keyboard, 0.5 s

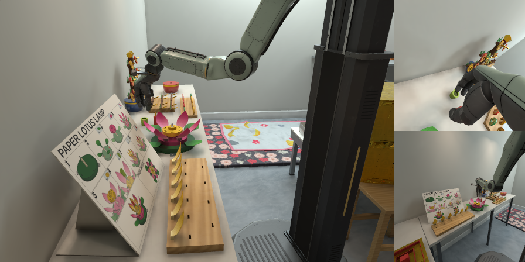R -235 398 1261, 2 100 -1, -54 2 84, 46, tips 20 23 149, 31 88 150, 8 88 150, -14 49 79. Base. Camera 517, 0 38 92, 100 0 0

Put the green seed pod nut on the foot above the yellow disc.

> a18 f49 w57 q1 x1 index 0 1 0 ring 1 0 1
